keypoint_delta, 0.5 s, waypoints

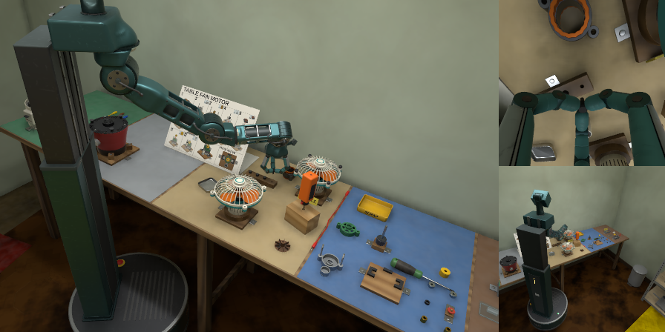R 165 875 1258, 0 100 0, 7 0 -100, 9, tips 0 -12 136, 12 7 136, -11 6 135. Base. Camera 1747, 4 56 83, 100 -7 0

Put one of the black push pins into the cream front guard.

R496430498505499490504499508t500506496i491494494m508495494 B500500500
